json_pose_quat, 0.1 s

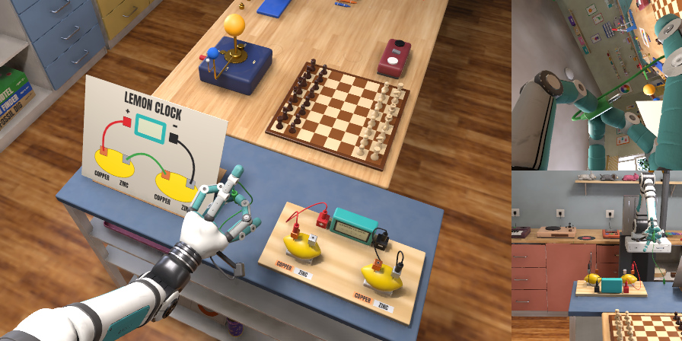R 671 -18 290, 98 -17 9, 19 97 -16, 9, tips 0 -12 132, 88 -29 145, 7 10 132, -8 11 132, -95 -31 143. Base. Camera 239 -261 1008, 55 26 -79, 42 -91 0
{"arm": {"position": [0.671, -0.018, 0.290], "rotation": [0.727, 0.003, 0.675, -0.124], "gripper": 0.009, "thumb": [0.000, -0.012, 0.132], "index": [0.088, -0.029, 0.145], "middle": [0.007, 0.010, 0.132], "ring": [-0.008, 0.011, 0.132], "little": [-0.095, -0.031, 0.143]}, "base": [0.000, 0.000, 0.000]}

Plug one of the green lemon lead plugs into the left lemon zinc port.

{"arm": {"position": [0.671, -0.047, 0.289], "rotation": [0.738, -0.019, 0.666, -0.105], "gripper": 0.000, "thumb": [0.000, -0.001, 0.124], "index": [0.089, -0.029, 0.145], "middle": [0.005, -0.004, 0.121], "ring": [-0.006, -0.003, 0.122], "little": [-0.100, -0.032, 0.140]}}
